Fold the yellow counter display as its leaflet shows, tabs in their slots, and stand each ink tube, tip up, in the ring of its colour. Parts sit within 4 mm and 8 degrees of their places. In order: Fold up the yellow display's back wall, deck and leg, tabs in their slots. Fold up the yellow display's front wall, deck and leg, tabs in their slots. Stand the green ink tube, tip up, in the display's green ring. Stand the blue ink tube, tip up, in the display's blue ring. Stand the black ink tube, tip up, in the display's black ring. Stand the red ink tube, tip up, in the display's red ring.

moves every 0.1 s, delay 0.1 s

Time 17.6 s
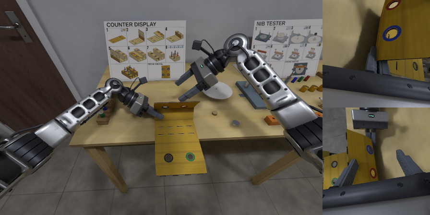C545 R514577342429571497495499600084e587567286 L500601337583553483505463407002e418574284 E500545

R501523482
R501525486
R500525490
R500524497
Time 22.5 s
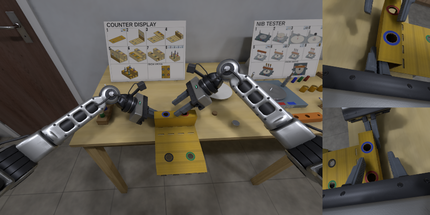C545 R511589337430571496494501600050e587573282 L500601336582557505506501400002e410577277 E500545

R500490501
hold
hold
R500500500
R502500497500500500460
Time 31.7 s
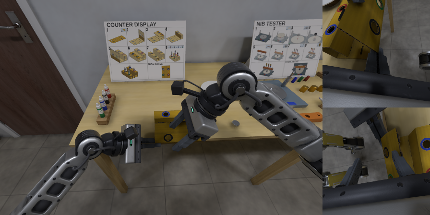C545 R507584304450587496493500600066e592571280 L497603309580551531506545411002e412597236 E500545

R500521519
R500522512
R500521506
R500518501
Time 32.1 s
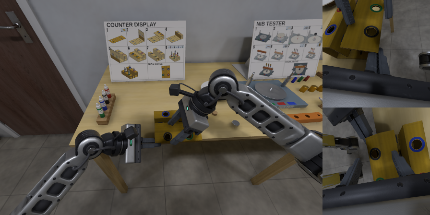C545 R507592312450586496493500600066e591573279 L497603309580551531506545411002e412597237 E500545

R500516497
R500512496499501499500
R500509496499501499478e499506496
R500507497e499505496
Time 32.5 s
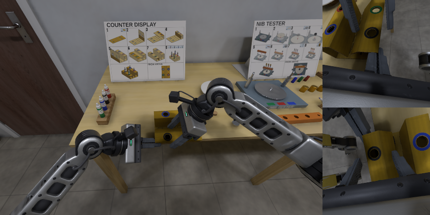C545 R507598312450586498494498600067e592575276 L497603309581551531506545411002e412597236 E500545

R500504496e499503498 L500501500499500501500
R500502498 L499501502494499501500
R500501501 L499501503488499500500
R500500502 L499501503486499500500
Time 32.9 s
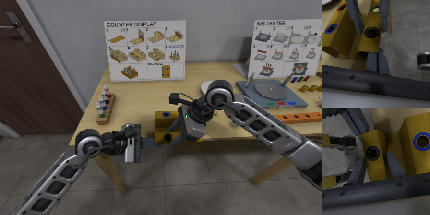C545 R507598312450587499495499600046e591576276 L497602308581551528506541409002e412597237 E500545

R500499503 L500501503485500500500
R500499503 L500501503484500500500
R499499503 L500502503483499500500
R499500503 L499502503483499500500
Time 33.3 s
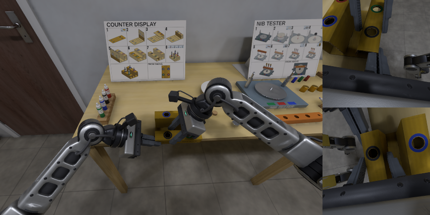C545 R507598313450587498495499600046e591575277 L497602309582555516505520402002e414597244 E500545

R499501503 L499502503485499500500
R499508502 L500502502491499500500
R500514500 L500502502
R500513498
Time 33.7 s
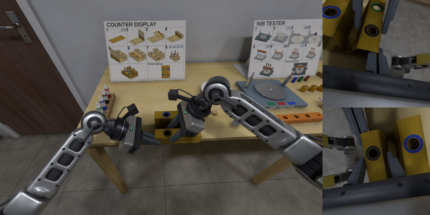C545 R506599315450586498495499600046e590575277 L497602310582557505506500400002e415596250 E500545

R500512498498499499494
hold
R500511497498500499490
R500512497
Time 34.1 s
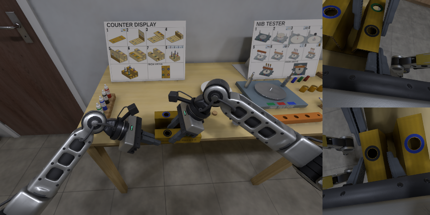C545 R506600316449586499494498600046e590576277 L497602310582557505506500400002e415596250 E500545

R501513497
R501514498
R500515498497500498490
hold
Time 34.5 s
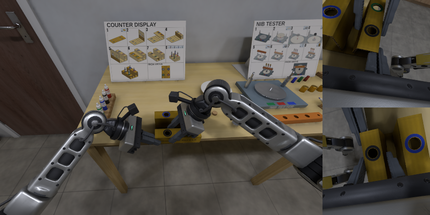C545 R506600316449586499494497600044e590576277 L497602310582557505506500400002e415596250 E500545

R500516498
hold
R501517498497500498514
R501515498497500498506
R498505499
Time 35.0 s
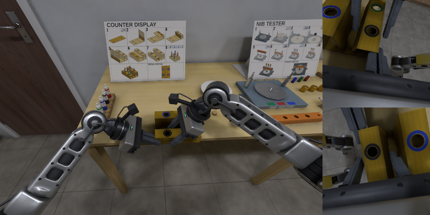C545 R507602316450587499495498600052e590576276 L497602309582557504506500400002e415596250 E500545

R498500495
R500495496
R506480496
R513467496
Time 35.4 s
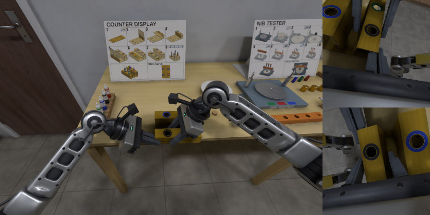C545 R507601315450587498494500600051e590576276 L497602309582557504505500400002e415596250 E500545

R513476490 L499502503500499501500
R508494484
R504505488
R501508494
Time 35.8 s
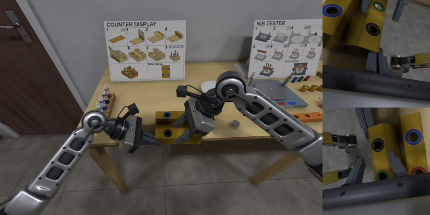C545 R512593311450587498495499600052e595572276 L497602309582557503505499400002e415596250 E500545

R500508496
R500506496
R500497496
R499488496
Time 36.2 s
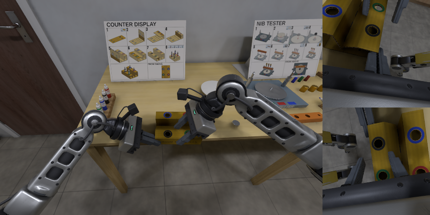C545 R512593311450587499495499600051e596573275 L497602309582557503504500400002e415596250 E500545

R499491497
hold
hold
hold
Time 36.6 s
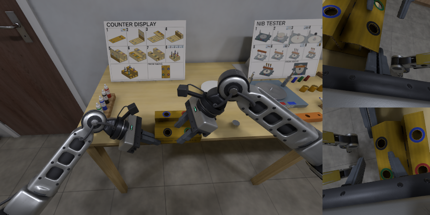C545 R512591310450587497494500600051e595572276 L497602310582557504505500400002e415596250 E500545

R520492501
R541484501
R551486501
R548491503500500501500e529487475
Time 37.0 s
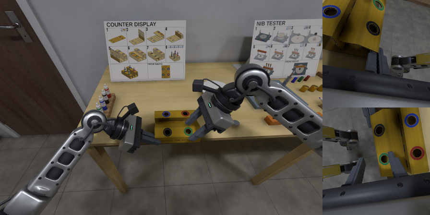C545 R526586311450587497494500600050e605567270 L497602310582557505506500400002e415596250 E500545

R531495515500500505500
R509497529499501509460
R490498540499502512460
R478498545500502514467
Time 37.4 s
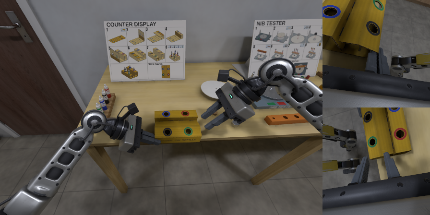C545 R534584319442581497495500600018e608566267 L497602310582557505506500400002e415596250 E500545

R468500537500501512500
R462502524500501508500
R460504512500501504500
R464507503
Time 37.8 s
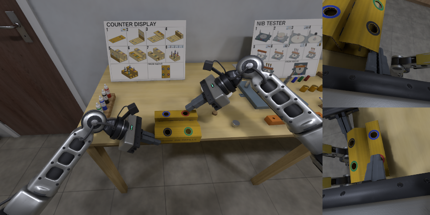C545 R517585333429571497497500600000e594571279 L497602310582557505506500400002e415596250 E500545

R478511500
R492513500 L500502500
R499509500 L500502500505500501500
L500502499510501501500
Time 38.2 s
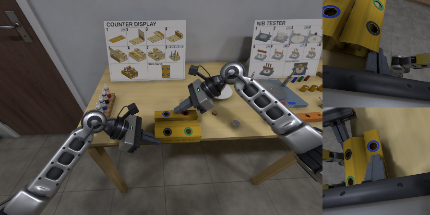C545 R511589333429571498497500600000e591572279 L497602310582557505506501400002e415596250 E500545

L500502499513502501500
L500502499513502501500e498502488
L500502499513502501500
L500502499514502501500
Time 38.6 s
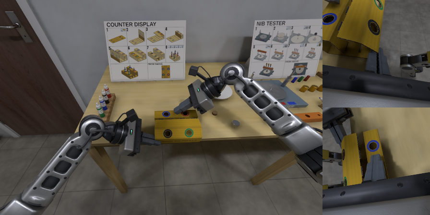C545 R511589333429571498497500600000e591573279 L497602309582556515504521402002e414597245 E500545

L500502499514501501500
L500502499513501500500
L500502499513501500500
L500502499513501500500
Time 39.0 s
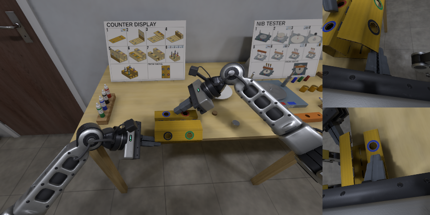C545 R511589333429571498497500600000e591573279 L497602309581553524503538407002e412597241 E500545

L500502499508500500500
L500502500503500500500
hold
hold
R519494501
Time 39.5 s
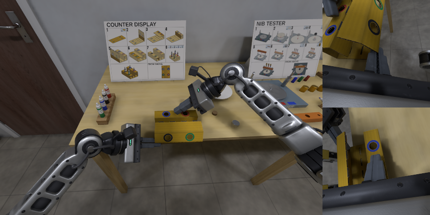C545 R512589333429571498497500600000e591573279 L497602309581551529503546411002e411597237 E500545

R539487502
R549486502
R549493498e523493484
R536499483500500496500
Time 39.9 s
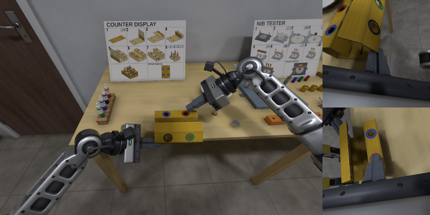C545 R525585334429571498497500600000e598569276 L497602308581550529503547412002e411597237 E500545

R520503467500500493540
R509505455500499491540
R504506449500499489540
R501506446500499488527
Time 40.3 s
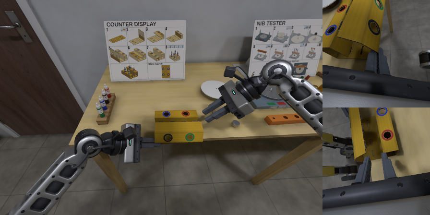C545 R536585321436577498497500600039e609567265 L497602308581550529503547412002e411597237 E500545

R498506448500499489500
R484504462500500493500
R468502477499500496500
R456501489
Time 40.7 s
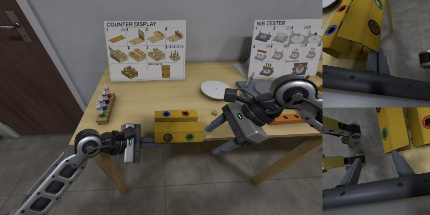C545 R534588300448586499497499600066e615564257 L497602309581550529503547412002e411597237 E500545

R450501496
R451501500
R458502503
R475507510500500500500
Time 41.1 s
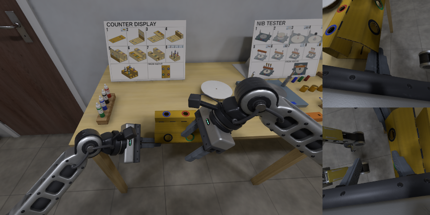C545 R514588297450586498496500600066e600572271 L497602308581550529503547412002e411597237 E500545

R492511516
R499510513
R500506508
R500501508
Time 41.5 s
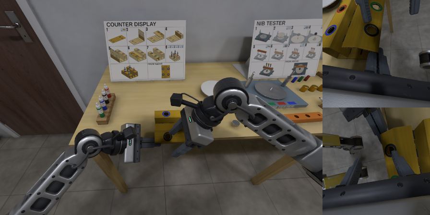C545 R507592302450587498496500600066e594574275 L497602309581550530503547412002e411597237 E500545

R500499510
R500503513e495502502
R500509514
R500515514
